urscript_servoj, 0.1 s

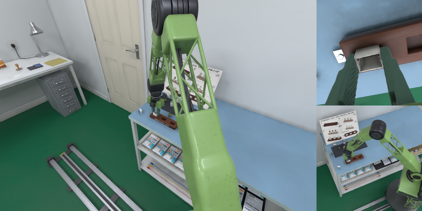R joints -6 41 113 0 26 51, 783 75 828, 0 0 -100, -71 -70 0, 32. Torso joints 593. Head -9 39. Camera 25 181 1525, 77 -12 -63, -16 -99 0
servoj([-0.1025, 0.7142, 1.9802, 0.0037, 0.4507, 0.8933])
rq_move(177)
set_torso([0.593])
set_head([-0.1609, 0.6792])

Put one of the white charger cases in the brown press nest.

rq_move(140)
